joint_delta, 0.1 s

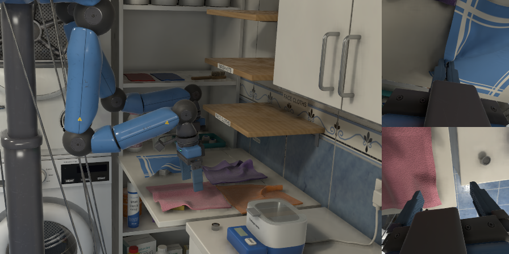R joints 14 -13 126 2 -105 -13, 362 -280 113, 14 0 -99, 0 -100 0, 94. L joints 0 18 81 0 -96 -90, 556 219 64, 4 0 -100, -100 0 -4, 7. Torso joints 804. Base. Camera -193 -1688 677, 35 90 -25, 94 -35 3

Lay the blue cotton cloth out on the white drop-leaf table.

L507506514502500494493 B500500500
